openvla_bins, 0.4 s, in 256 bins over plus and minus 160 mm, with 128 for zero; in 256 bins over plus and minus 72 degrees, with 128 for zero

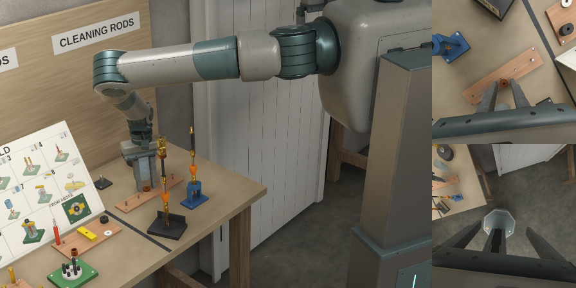R 308 -284 1688, 2 88 48, 92 -21 34, 128. L -225 134 1843, 2 88 48, -92 21 -33, 36. Base. Camera 1032, -2 -87 -48

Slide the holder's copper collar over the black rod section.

128 128 128 128 128 128 255 128 129 129 129 128 128 1 128 128 128
